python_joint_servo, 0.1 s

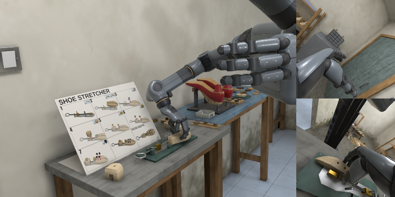R joints 34 70 -55 93 -73 84 69, 395 -238 45, -1 -5 -100, -69 72 -3, 32, tips 17 23 123, 26 73 125, 6 70 124, -14 43 56. L joints 132 20 108 144 -45 -112 -35, 375 424 429, 88 -48 -5, -48 -88 1, 96, tips 17 13 122, 29 -106 123, 6 -107 125, -18 -107 121. Torso joints 690. Base. Camera 532 894 465, -1 -98 -22, -100 3 -6
right.servo_j([0.590, 1.216, -0.956, 1.625, -1.274, 1.458, 1.200])
right.gripper.move(0.032)
right.move_thumb(0.017, 0.023, 0.123)
right.move_index(0.026, 0.073, 0.125)
right.move_middle(0.006, 0.070, 0.124)
right.move_ring(-0.014, 0.043, 0.056)
left.servo_j([2.297, 0.345, 1.877, 2.509, -0.793, -1.949, -0.614])
left.gripper.move(0.096)
left.move_thumb(0.017, 0.013, 0.122)
left.move_index(0.029, -0.106, 0.123)
left.move_middle(0.006, -0.107, 0.125)
left.move_ring(-0.018, -0.107, 0.121)
torso.move(0.690)
base.move(0.000, 0.000, 0.000)

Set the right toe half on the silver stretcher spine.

right.gripper.move(0.035)
right.move_index(0.026, 0.074, 0.125)
right.move_middle(0.006, 0.071, 0.124)
right.move_ring(-0.013, 0.043, 0.056)
